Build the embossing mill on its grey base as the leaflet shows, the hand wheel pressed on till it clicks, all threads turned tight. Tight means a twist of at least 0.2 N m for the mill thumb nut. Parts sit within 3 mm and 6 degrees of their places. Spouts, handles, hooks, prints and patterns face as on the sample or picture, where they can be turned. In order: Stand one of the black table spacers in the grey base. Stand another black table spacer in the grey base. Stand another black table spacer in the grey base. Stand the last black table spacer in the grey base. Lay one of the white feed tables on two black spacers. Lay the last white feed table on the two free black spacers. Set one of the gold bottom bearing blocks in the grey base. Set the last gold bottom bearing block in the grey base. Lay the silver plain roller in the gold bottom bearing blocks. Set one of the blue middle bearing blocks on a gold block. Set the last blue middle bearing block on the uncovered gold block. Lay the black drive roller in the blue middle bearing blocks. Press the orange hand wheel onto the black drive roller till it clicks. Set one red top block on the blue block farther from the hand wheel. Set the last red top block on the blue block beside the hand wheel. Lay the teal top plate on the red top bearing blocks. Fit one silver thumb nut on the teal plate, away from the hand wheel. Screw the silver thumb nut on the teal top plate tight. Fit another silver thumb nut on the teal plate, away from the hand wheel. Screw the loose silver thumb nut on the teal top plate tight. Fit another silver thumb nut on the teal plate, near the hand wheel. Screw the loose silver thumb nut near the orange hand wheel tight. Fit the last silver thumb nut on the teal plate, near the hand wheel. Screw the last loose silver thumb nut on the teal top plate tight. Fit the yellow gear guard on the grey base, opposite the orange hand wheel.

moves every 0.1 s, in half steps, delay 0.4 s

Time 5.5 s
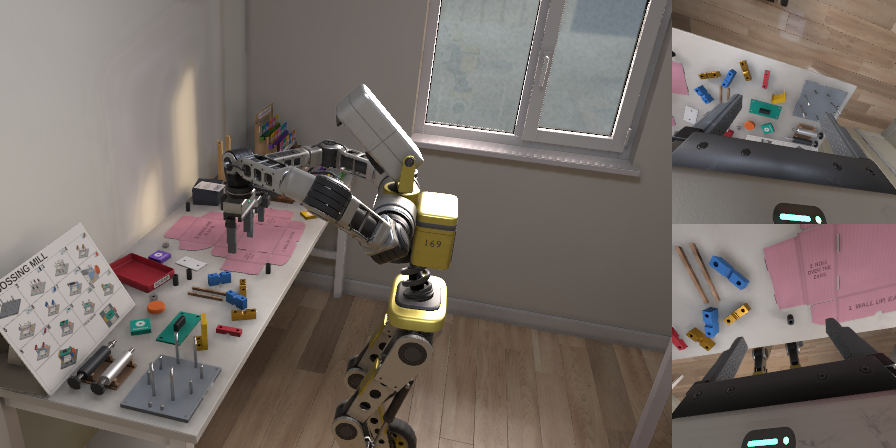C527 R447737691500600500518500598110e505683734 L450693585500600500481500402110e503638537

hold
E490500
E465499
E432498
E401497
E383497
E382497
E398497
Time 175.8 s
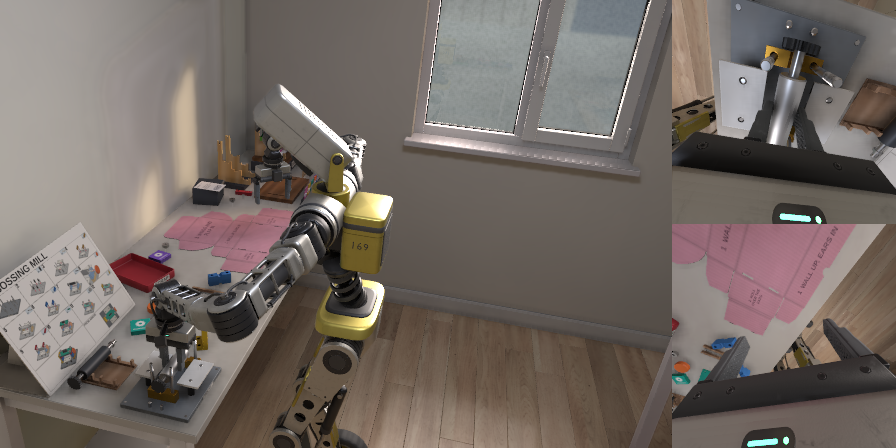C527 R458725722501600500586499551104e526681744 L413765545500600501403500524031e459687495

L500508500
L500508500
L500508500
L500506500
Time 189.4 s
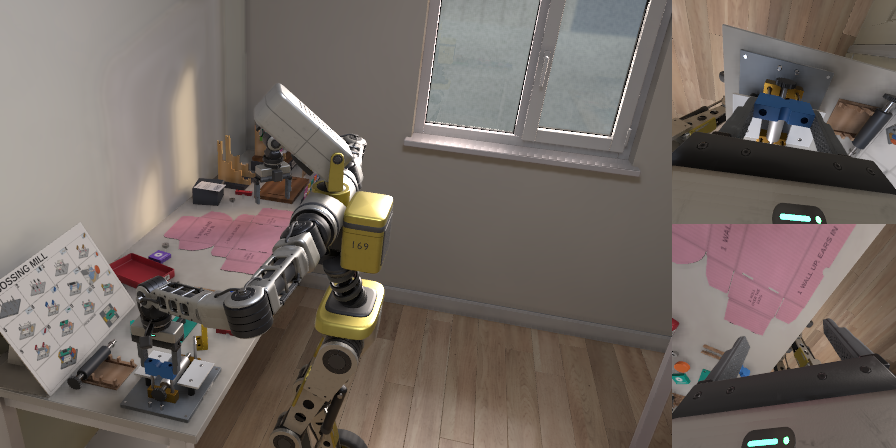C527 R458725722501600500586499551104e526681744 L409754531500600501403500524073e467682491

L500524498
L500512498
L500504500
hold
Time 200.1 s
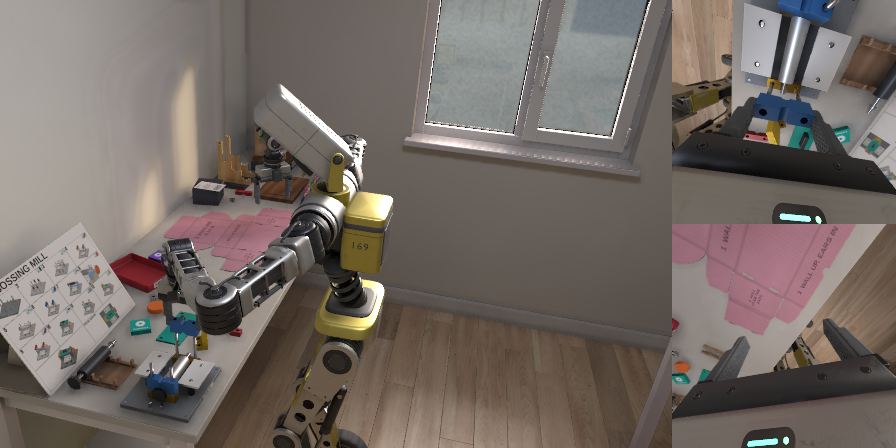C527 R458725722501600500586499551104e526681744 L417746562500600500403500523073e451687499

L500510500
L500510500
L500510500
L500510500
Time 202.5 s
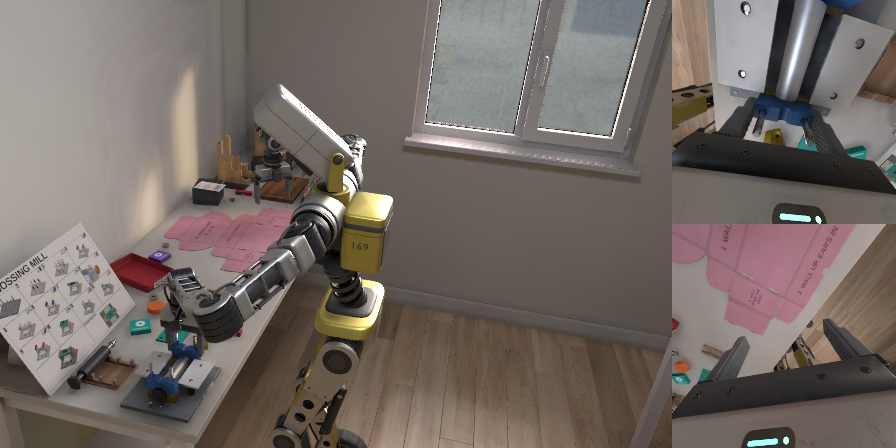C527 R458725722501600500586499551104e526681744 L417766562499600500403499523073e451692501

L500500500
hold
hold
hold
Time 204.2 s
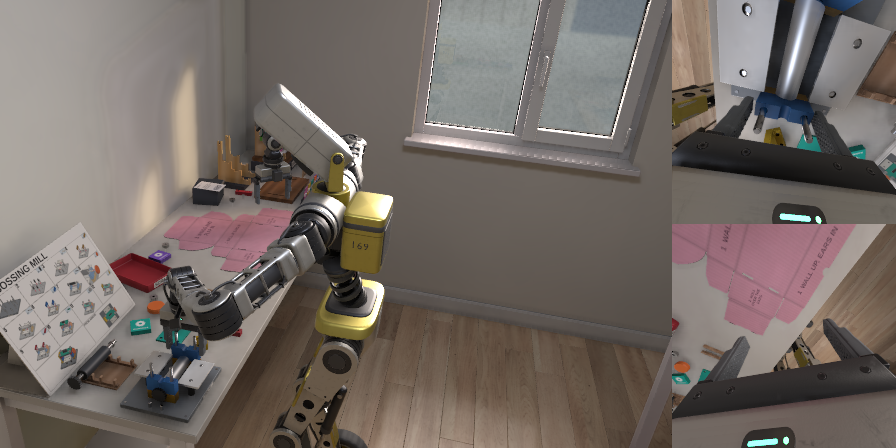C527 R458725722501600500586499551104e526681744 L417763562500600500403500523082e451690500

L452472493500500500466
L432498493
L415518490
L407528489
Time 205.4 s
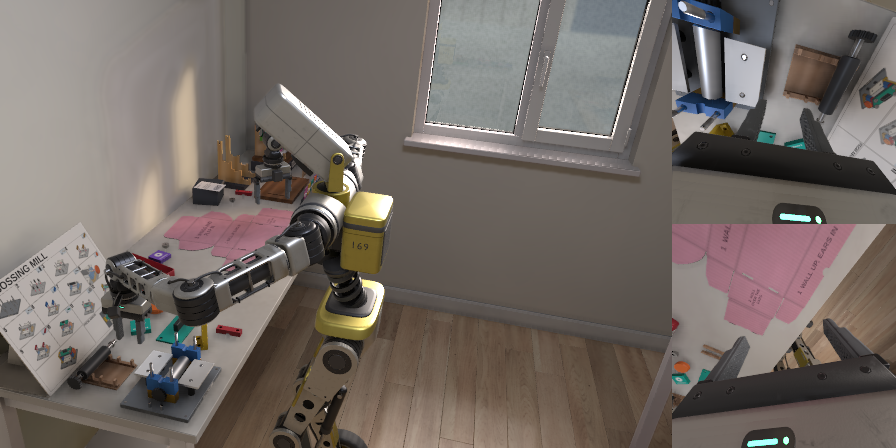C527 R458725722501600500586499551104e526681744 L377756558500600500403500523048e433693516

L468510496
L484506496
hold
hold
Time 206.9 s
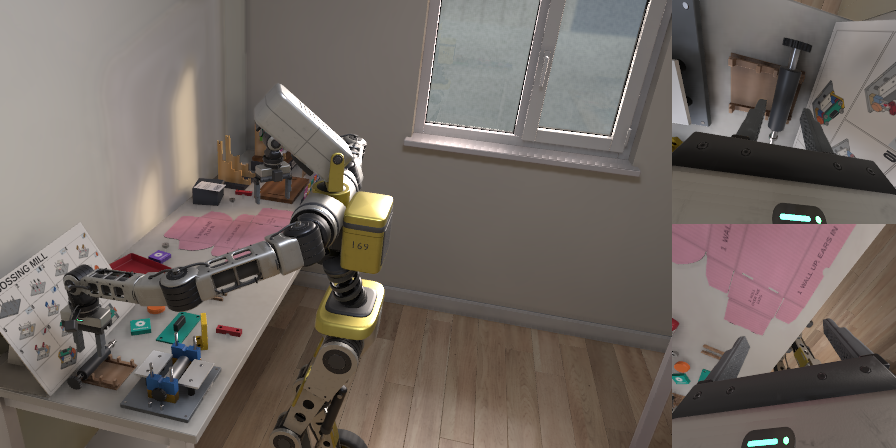C527 R458725722501600500586499551104e526681744 L358765555500600500403500523048e425697532

L500520500
hold
L500502500
L500500500500500500472
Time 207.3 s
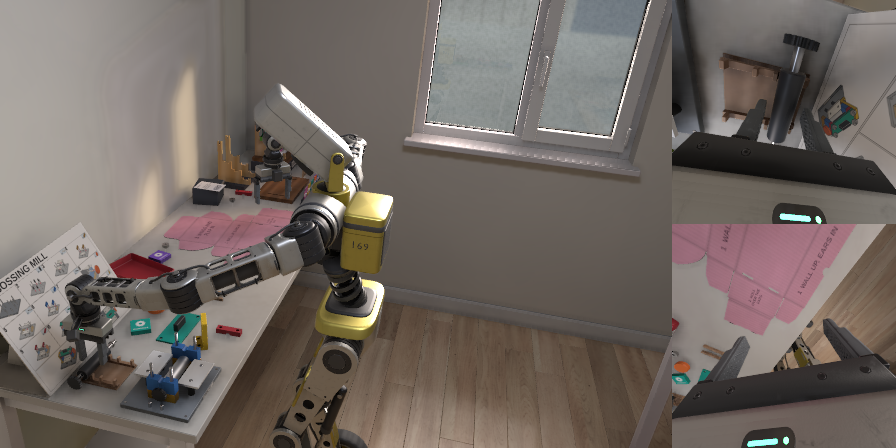C527 R458725722501600500586499551104e526681744 L358772556500600500403500524048e425700535

hold
hold
hold
hold
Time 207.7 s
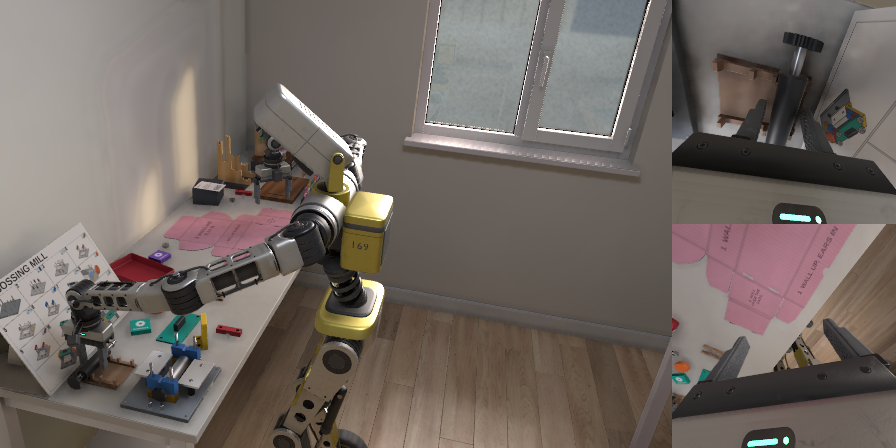C527 R458725722501600500586499551104e526681744 L358775556500600500403500524048e425701536

hold
L500490500
L500478500
L506456499
L518440498e510466457
L539430493
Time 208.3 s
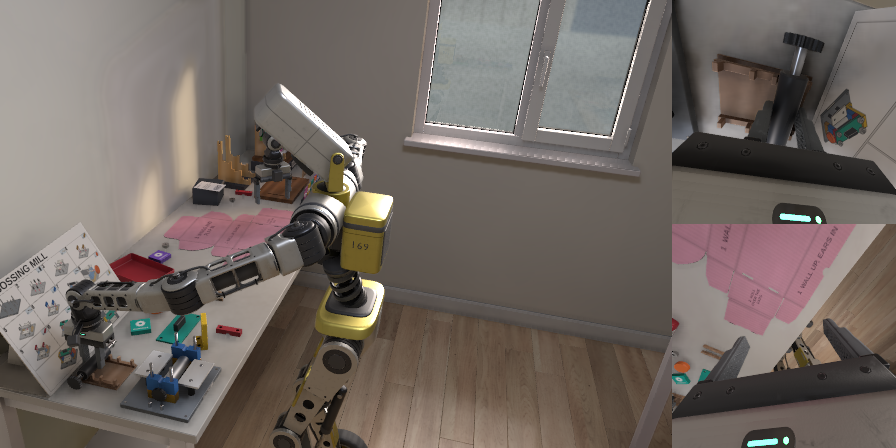C527 R458725722501600500586499551104e526681744 L358775556501600500403500524031e424702536

L562434488
L581444485
L593452484
L599456483
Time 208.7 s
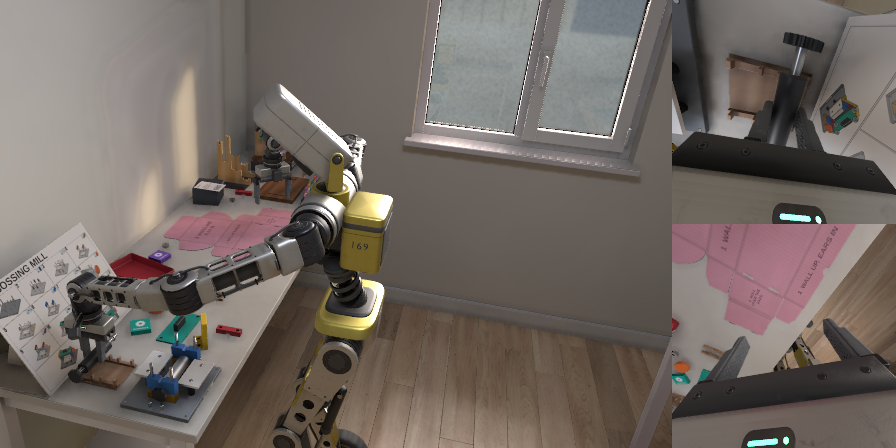C527 R458725722501600500586499551104e526681744 L361766555500600500403500524031e427696526

L599456483
L601456484
L599456483498498500500
L591466484
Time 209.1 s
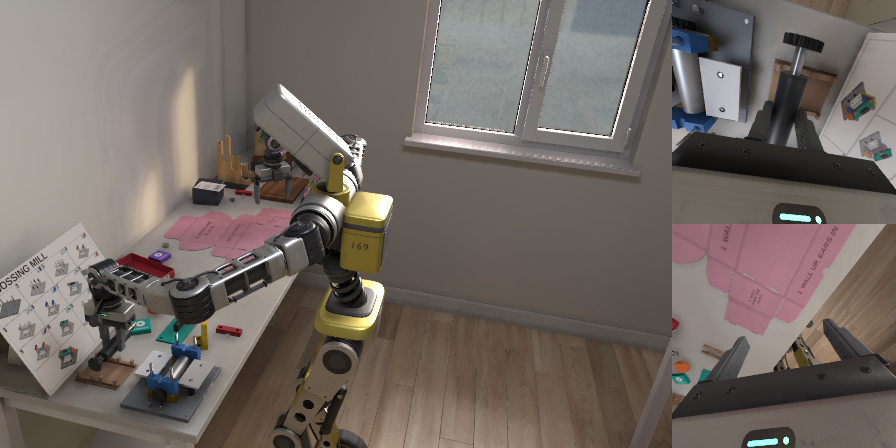C527 R458725722501600500586499551104e526681744 L379755552500600500403500524031e440691509

L581478487
L560502490
L537524493
L519540496
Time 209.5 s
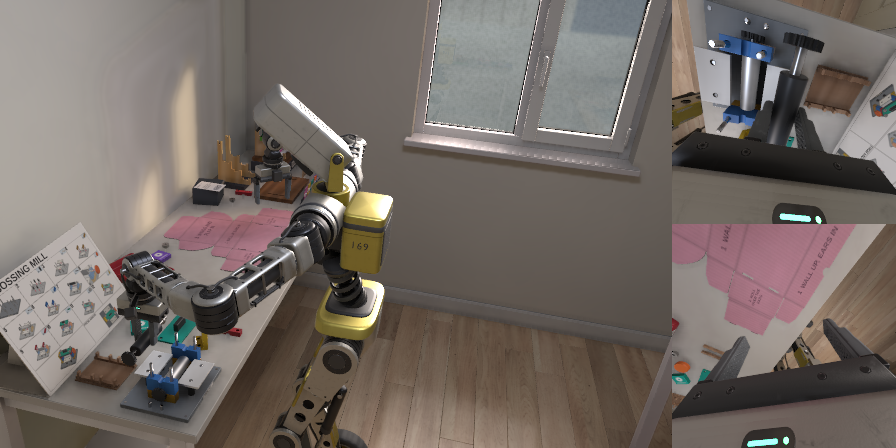C527 R458725722501600500586499551104e526681744 L401747548500600499403500523031e454686497

L506542499
L500532500
L500518502
L500506502
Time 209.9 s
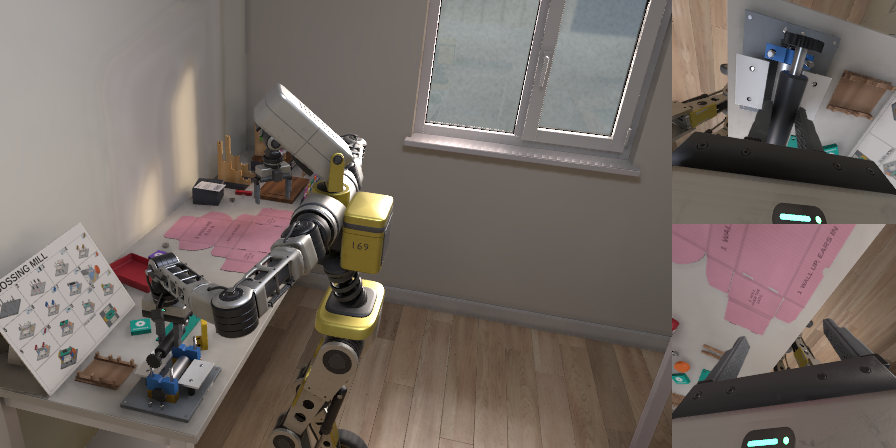C527 R458725722501600500586499551104e526681744 L412748546500600499403500523031e461684494

hold
hold
hold
hold
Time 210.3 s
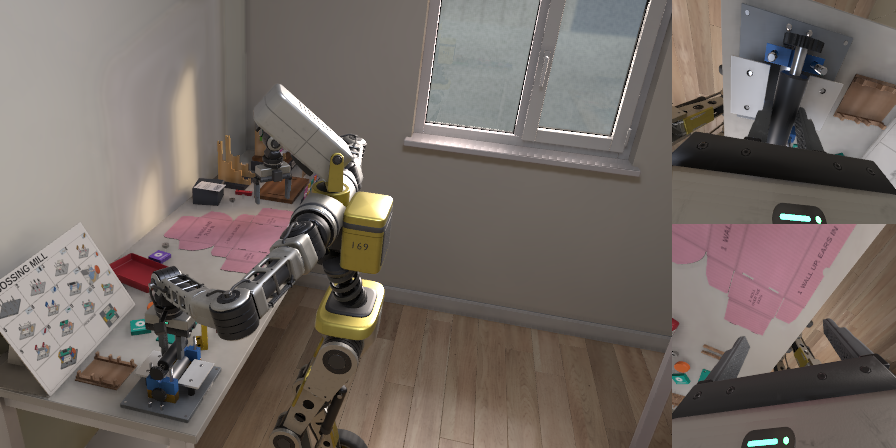C527 R458725722501600500586499551104e526681744 L413757546500600499403500523031e460686495

hold
L502498498504500499500
L502502498506502499500
L502506500
L502506500
L500508500
L500508500
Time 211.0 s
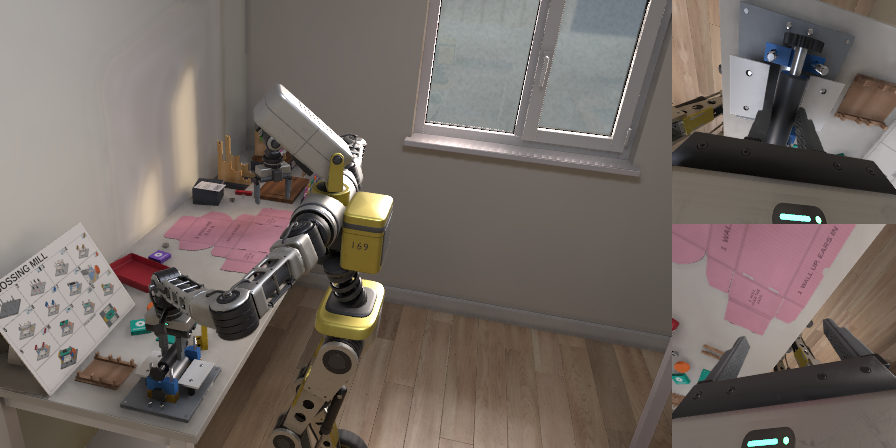C527 R458725722501600500586499551104e526681744 L413757546501600502403501523031e461685494

L500508502
L502508502
L502506500
L500504500
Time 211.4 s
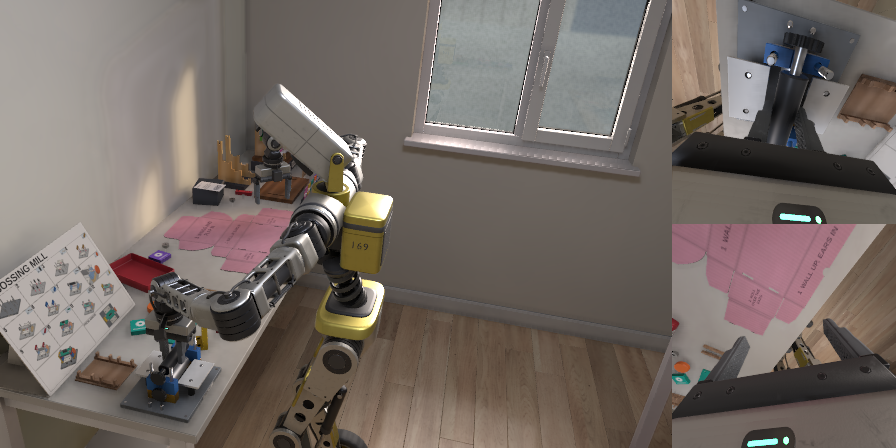C527 R458725722501600500586499551104e526681744 L413760546501600502403500524031e460686494

L500500500
hold
hold
L500498500
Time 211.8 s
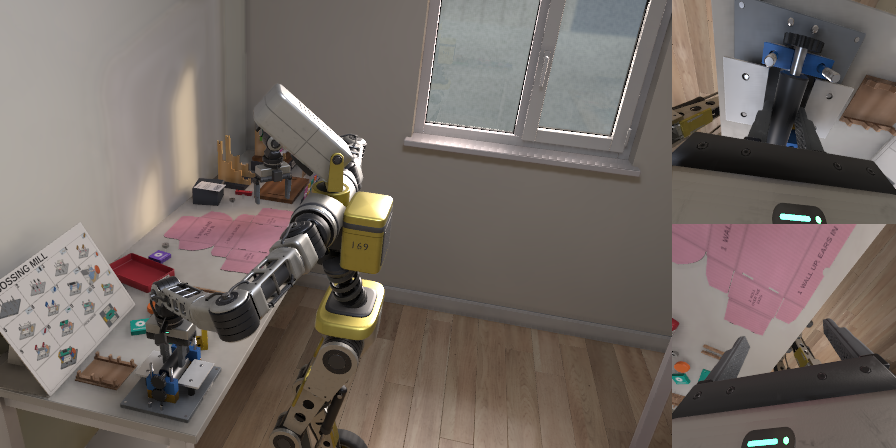C527 R458725722501600500586499551104e526681744 L413763546501600502403500524031e460687495

L500502500
hold
L502502500502500498500
hold
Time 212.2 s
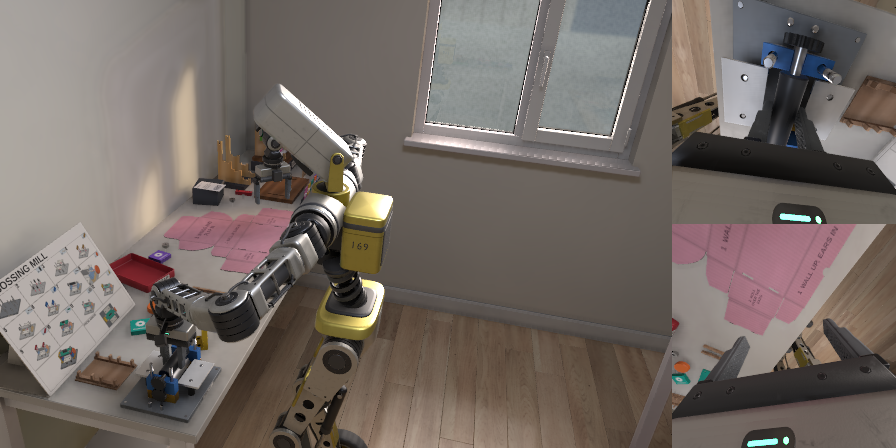C527 R458725722501600500586499551104e526681744 L413763546501600502403500524031e460687495

hold
L500496500500500500500
hold
hold
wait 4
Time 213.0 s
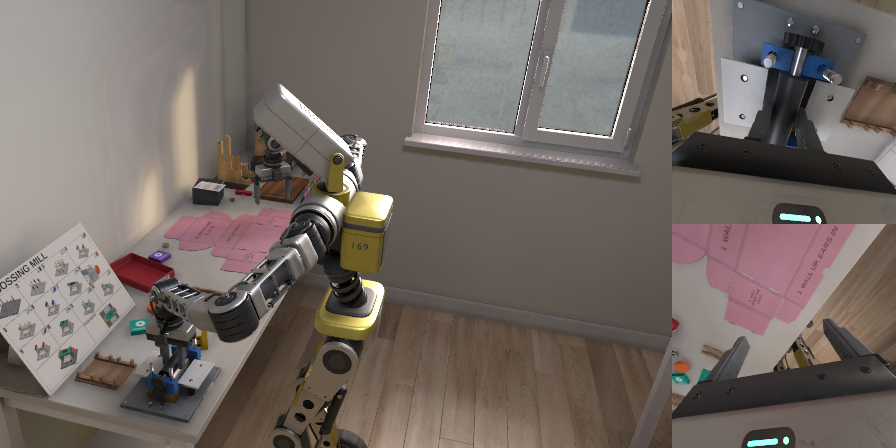C527 R458725722501600500586499551104e526681744 L413764546501600501403500524031e460687495

hold
L500500500500500500510
L500500500500500500509
hold
L502500500
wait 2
R498500498
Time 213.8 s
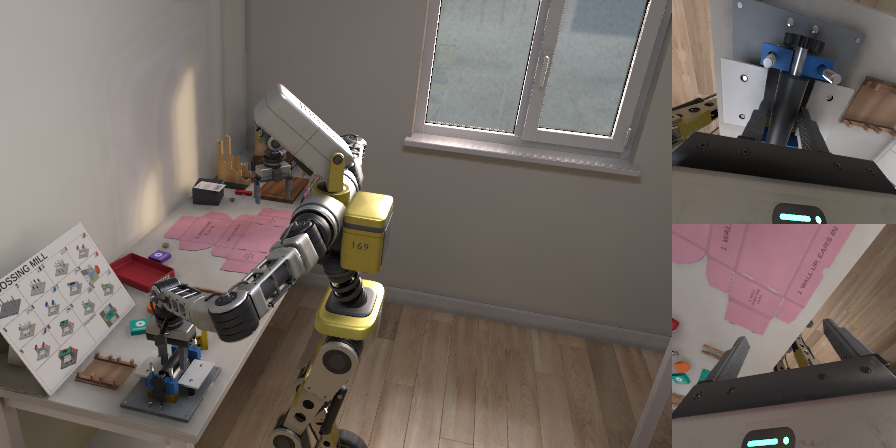C527 R458725722501600500586499551104e526681744 L413763546501600501403500524040e460687495

R493504491498502500500 L500494500
R484508482496504497500 L500484498502500500500
R473516464495508495500 L501466496
R459524448491512495468 L501446496
R446530434487516494500 L503426494
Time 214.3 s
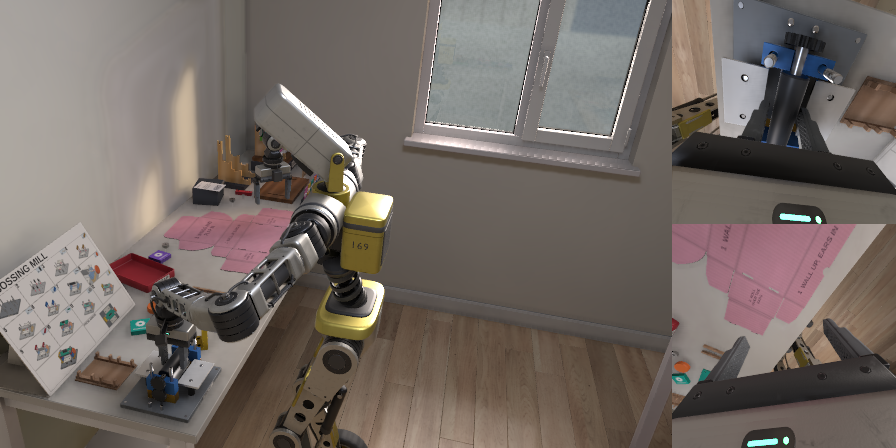C527 R458725722501600499586500551104e525681744 L413763546501600501403500524040e460687495

R440534425485518494500 L503414492
R438534421484518496500 L503410492498500500500
R438536419484518496500 L503412492
R436536419484518496500 L503422494
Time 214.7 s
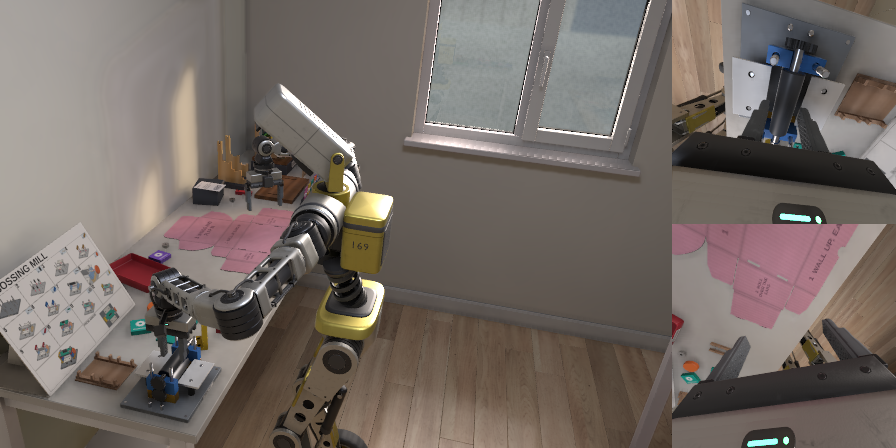C527 R449730711505600492590499543072e512687744 L413751545500600502403500524040e463684493

R434534420484520496500 L501438494
R434534420484520496500e430526464 L501458496
R436534421484518498500 L500474498
R436534423484518500500 L500488500
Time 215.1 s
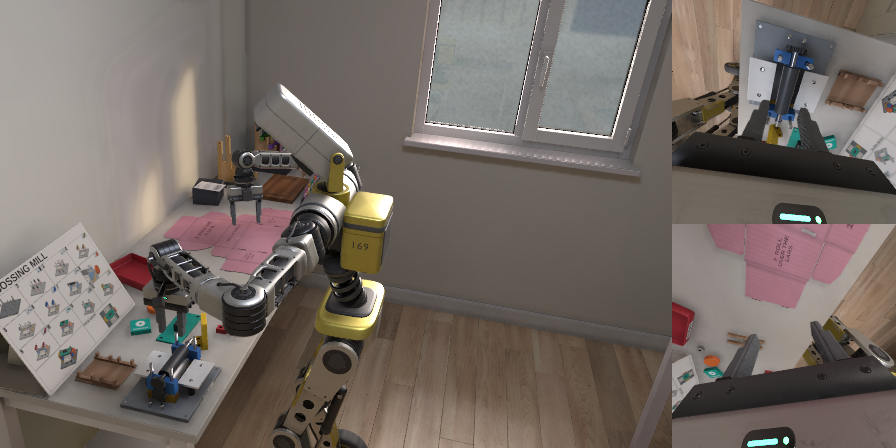C527 R435738693507598480595500530072e493695739 L414732544500600501403500524040e465681492

R436534423484518500500
R434534420484518500500
R432534420484518500500
R432534422484520500500
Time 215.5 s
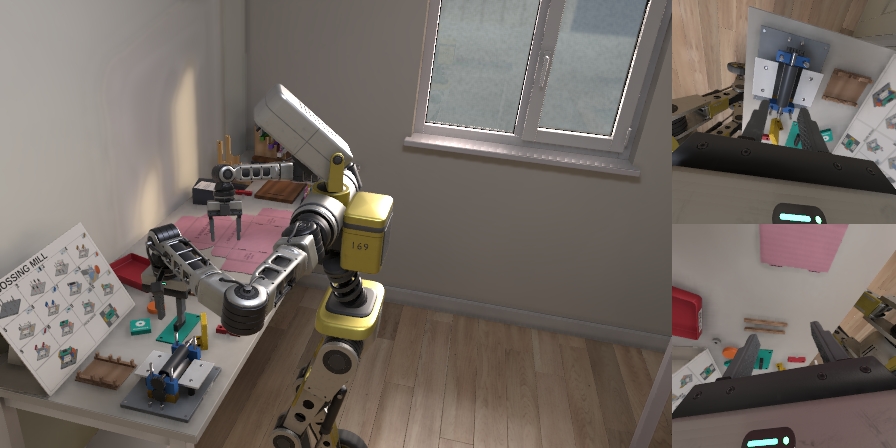C527 R421746675506594467599499516072e479701730 L414726543500600501403500524040e465680492

R434532422484520502500 L500500500
R434534422483518504500
R432534422483518504500e463520434
R430532422483520504500e465516431
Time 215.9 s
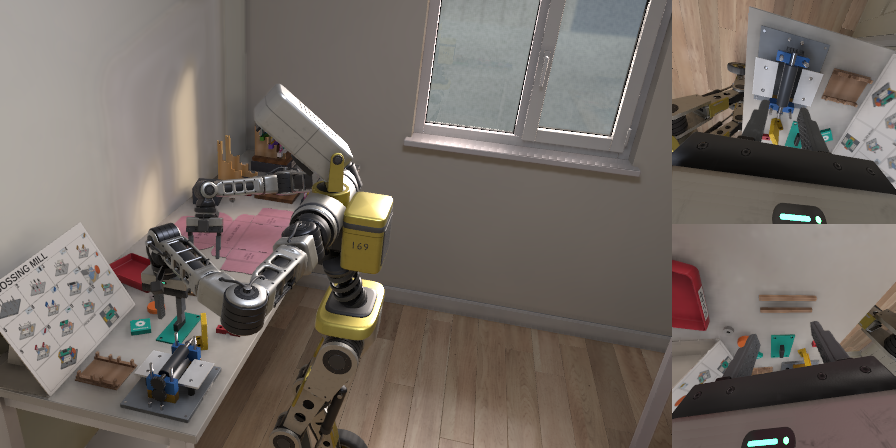C527 R406754657502589455600499502072e467708718 L414726543500600501403500524040e465680492

R431530426483520504500e468516427
R440530433485516504500
R449524445489514505500
R463516463491510505500
